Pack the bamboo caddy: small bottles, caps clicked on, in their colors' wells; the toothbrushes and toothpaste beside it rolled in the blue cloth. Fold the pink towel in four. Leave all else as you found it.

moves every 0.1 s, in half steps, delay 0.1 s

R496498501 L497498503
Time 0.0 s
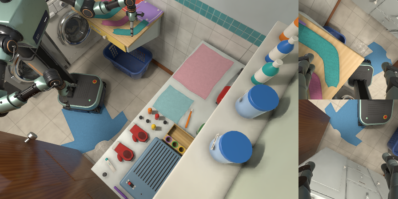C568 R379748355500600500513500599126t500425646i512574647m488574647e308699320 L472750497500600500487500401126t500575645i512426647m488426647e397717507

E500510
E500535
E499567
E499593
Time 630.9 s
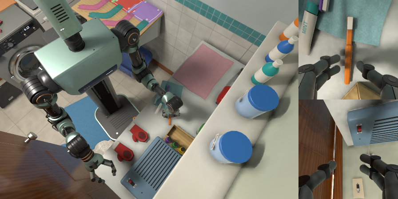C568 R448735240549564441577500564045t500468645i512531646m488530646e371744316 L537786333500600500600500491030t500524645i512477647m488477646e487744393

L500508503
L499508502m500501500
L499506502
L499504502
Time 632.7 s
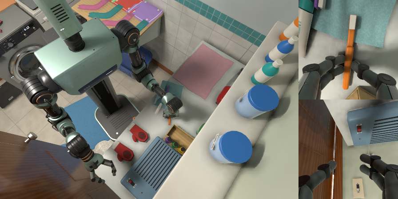C568 R448735240549564441577500564045t500468645i512531646m488530646e371744316 L537789333500600500600500491010t500514644i512487646m488486646e487744394

Lm500504499
hold
hold
L499476504
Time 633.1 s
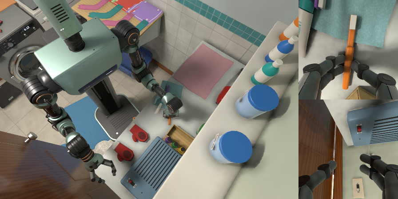C568 R448735240549564441577500564045t500468645i512531646m488530646e371744316 L537789333500600500600500491010t500513644i512487646m488485646e487744394

L498456512
L500448528500504500500
L502454548500510500500
L507464573500514500500
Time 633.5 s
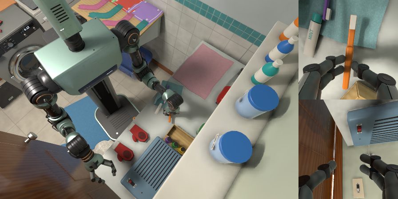C568 R448735240549564441577500564045t500468645i512531646m488530646e371744316 L537780337500600500599500489010t500513644i512487646m488486646e489744396

L508474593500514500500
L509484599499514502500
L508496593500514503500
L506506583502512501500
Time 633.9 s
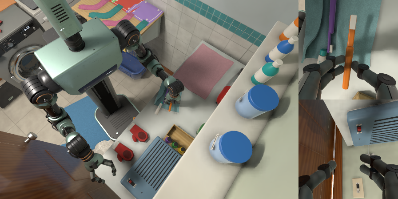C568 R448735240549564441577500564045t500468645i512531646m488530646e371744316 L539776356501600500598499478010t500513644i512487646m488486646e498741418

L504510571500512500500
L502510554500508500500
L501508540500506500500
L499506520
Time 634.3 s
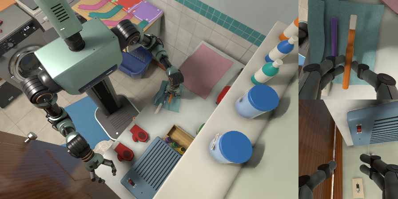C568 R448735240549564441577500564045t500468645i512531646m488530646e371744316 L540778370500600500596500471010t500513644i512487646m488486646e507729440

L498502509
L499498502
hold
hold
hold
